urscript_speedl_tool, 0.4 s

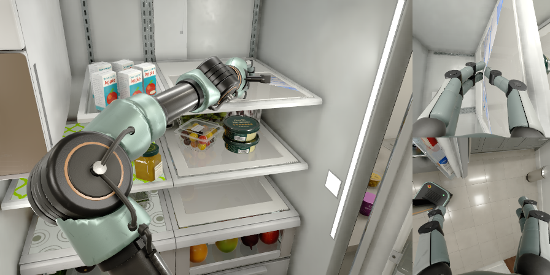R 803 321 58, 15 92 37, 97 -21 12, 126, tips 0 -75 146, 12 74 147, -12 74 147. L 112 234 787, 38 21 90, 0 97 -23, 0, tips 0 12 146, 12 0 147, -12 -1 147. Camera 1696, 2 46 89, 100 -4 0

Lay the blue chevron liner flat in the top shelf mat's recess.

speedl(in_tool([0.000, 0.000, 0.000, 0.00, 0.00, 0.00]), a=5) # right
rq_move(0) # right
set_thumb([0.000, 0.000, 0.000]) # right
set_index([0.000, 0.000, 0.000]) # right
set_middle([0.000, 0.000, 0.000]) # right
speedl(in_tool([-0.025, 0.017, -0.002, 0.08, -0.20, -0.88]), a=5) # left
rq_move(237) # left
set_thumb([0.000, 0.035, 0.011]) # left
set_index([0.000, -0.055, 0.009]) # left
set_middle([0.000, -0.054, 0.008]) # left
